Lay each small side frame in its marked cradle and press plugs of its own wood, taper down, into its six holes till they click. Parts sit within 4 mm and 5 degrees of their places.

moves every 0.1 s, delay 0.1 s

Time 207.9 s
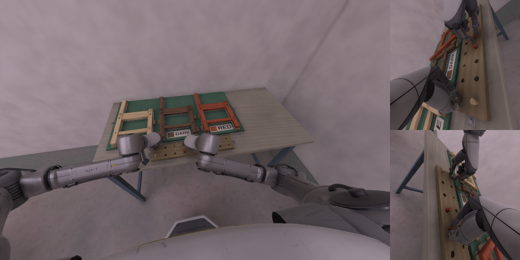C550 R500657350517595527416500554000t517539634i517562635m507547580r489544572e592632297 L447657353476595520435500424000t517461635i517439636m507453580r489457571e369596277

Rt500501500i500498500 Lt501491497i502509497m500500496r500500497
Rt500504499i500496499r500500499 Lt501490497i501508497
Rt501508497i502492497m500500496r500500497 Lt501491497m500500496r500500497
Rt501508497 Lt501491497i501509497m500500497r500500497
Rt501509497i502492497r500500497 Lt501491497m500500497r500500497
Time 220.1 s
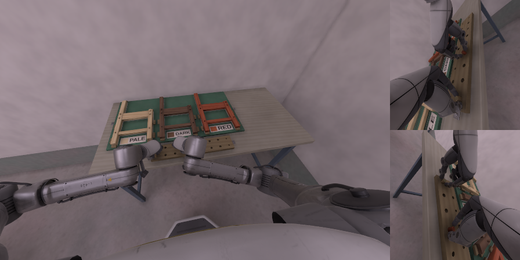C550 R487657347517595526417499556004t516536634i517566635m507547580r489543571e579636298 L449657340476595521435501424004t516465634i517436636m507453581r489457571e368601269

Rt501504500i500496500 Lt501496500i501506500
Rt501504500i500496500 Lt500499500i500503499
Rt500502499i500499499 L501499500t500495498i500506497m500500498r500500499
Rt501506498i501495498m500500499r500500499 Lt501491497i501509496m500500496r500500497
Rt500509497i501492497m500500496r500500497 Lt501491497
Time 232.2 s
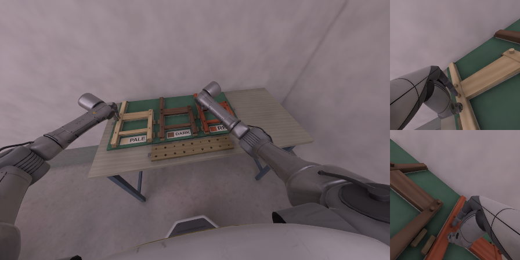C550 R513650430499600502474498597010t515531635i517567635m507547580r489543571e563613329 L377650405499600502526502404012t515470634i516430635m507453580r489457571e376591292

R506480495498500498500t498490499i498524501 L504485497498501500500t498510500i499482501
R516469487500499498500t499490499i500516499 L507473493499503501500t498509500i499481500
R529469477501499497500i501501499 L510467480499504503500i500495500
R539473472501499497500i501494500 L511470469499505504500i501503500e479485480
R542478472500498497500 L510475464499505503500i501506500
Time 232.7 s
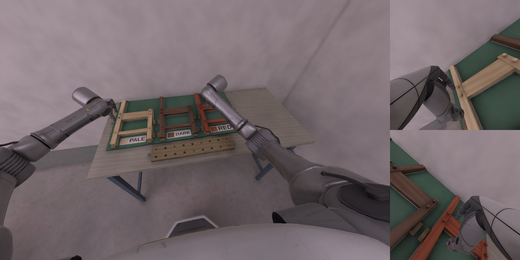C550 R522639422503600502474499596032t513519634i516588635m507547580r489543571e571613326 L380640398497600500523501403032t513481634i516412636m507453580r489457571e372587287

R542480474500498497500 L509478464499505503500
R542481474500499496500i500499500 L509479465499506503500
R542481473500499496500e537498487 L509479465498506503500
R542481472500498497500 L509478464498506503500
R543480473500498497500 L509478464499505503500
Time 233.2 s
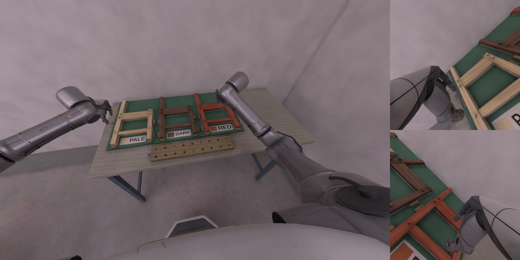C550 R543629409509600504471499596031t513519634i516583636m507547580r489543571e590615318 L384629381490600500513501401031t513482634i516417636m507453580r489457571e360579273

R542480473500499497500 L509479466499505503500
R539481475500499497500 L508481470499505503500
R534484478500499497500 L506485475498504502500
R528487482499499497500 L505488480499503502500
R520491487 L503491486499502501500
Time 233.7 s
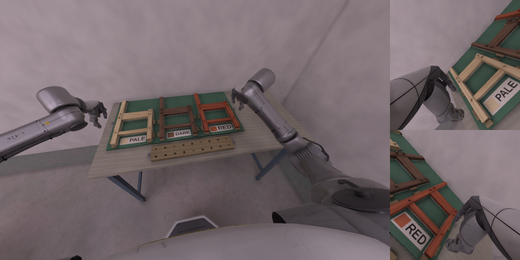C550 R562619397514599506468499595031t513519634i516583636m507547580r489543571e607613310 L387619366485599500505501400031t513482634i516417636m507453580r489457571e353572263

R513494492 L502495490
R506497495 L501498494499501500500
R503498498
L500499499
hold
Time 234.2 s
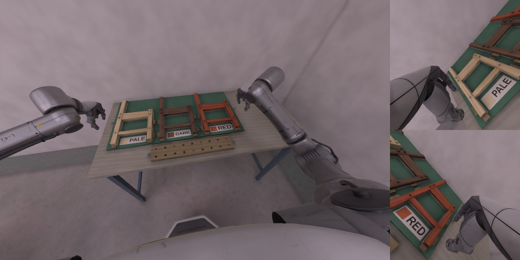C550 R567617395515599505468500595031t513519634i516583636m507547580r489543571e612612307 L388617362484599500503500400031t513482634i516417636m507453580r489457571e352569260

hold
hold
hold
L500500499
hold
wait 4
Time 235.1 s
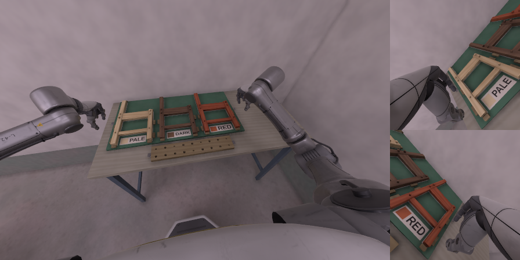C550 R567617395515599505468500595031t513519634i516583636m507547580r489543571e612612307 L388617362484599499503500400031t513482634i516417636m507453580r489457571e352569260

hold
hold
hold
hold
hold
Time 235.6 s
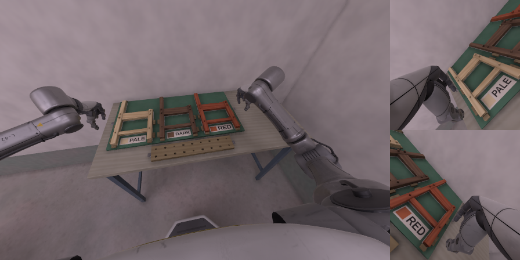C550 R567617395515599505468500595031t513519634i516583636m507547580r489543571e612612307 L388617362484599499503500400031t513482634i516417636m507453580r489457571e352569260

done
